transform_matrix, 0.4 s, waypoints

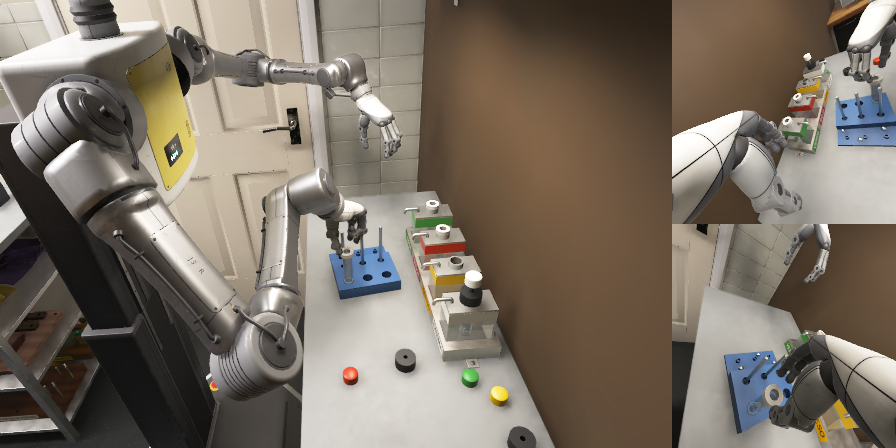R 440 31 1005, 0 0 -100, 64 77 0, 42, tips 14 21 134, 26 80 135, 7 80 135, -10 43 72. L 550 344 1098, 0 0 -100, -70 71 0, 70, tips 12 -8 134, 25 -94 136, 7 -94 136, -12 -94 132. Base. Camera 431 -769 1615, -1 82 -57, 100 -3 -7
right matrix: -0.768 0.640 0.000 0.440 0.640 0.768 -0.001 0.031 -0.001 -0.001 -1.000 1.005; gripper: 0.042; thumb: 0.014 0.021 0.134; index: 0.026 0.080 0.135; middle: 0.007 0.080 0.135; ring: -0.010 0.043 0.072
left matrix: -0.710 -0.704 0.001 0.550 -0.704 0.710 -0.001 0.344 0.000 -0.001 -1.000 1.098; gripper: 0.070; thumb: 0.012 -0.008 0.134; index: 0.025 -0.094 0.136; middle: 0.007 -0.094 0.136; ring: -0.012 -0.094 0.132
base: 0.000 0.000 0.000

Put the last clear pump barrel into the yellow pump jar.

right matrix: -0.771 0.637 -0.007 0.440 0.637 0.771 -0.014 0.031 -0.004 -0.015 -1.000 0.981; gripper: 0.032; thumb: 0.015 0.027 0.134; index: 0.026 0.075 0.135; middle: 0.007 0.073 0.135; ring: -0.010 0.043 0.071
left matrix: -0.710 -0.705 0.000 0.550 -0.705 0.710 0.000 0.344 0.000 0.000 -1.000 1.098; middle: 0.006 -0.094 0.136; ring: -0.012 -0.095 0.132
